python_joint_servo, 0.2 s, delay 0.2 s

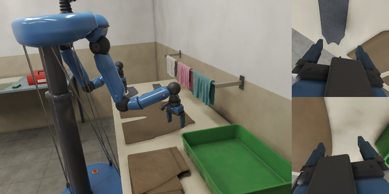R joints 56 9 105 3 -113 -49, 314 -549 83, 5 0 -100, -11 -99 -1, 94. L joints -5 12 103 0 -115 3, 492 178 92, 0 0 -100, -4 -100 0, 94. Torso joints 677. Base. Camera -590 -1251 702, 65 67 -36, 70 -71 -7
right.servo_j([0.981, 0.164, 1.830, 0.048, -1.966, -0.847])
right.gripper.move(0.094)
left.servo_j([-0.090, 0.206, 1.805, -0.001, -2.010, 0.052])
left.gripper.move(0.094)
torso.move(0.677)
base.move(0.000, 0.000, 0.000)

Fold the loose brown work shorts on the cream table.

right.servo_j([0.777, 0.157, 1.833, 0.042, -1.938, -0.564])
right.gripper.move(0.084)
left.servo_j([-0.136, 0.165, 1.841, -0.002, -2.004, -0.004])
left.gripper.move(0.084)
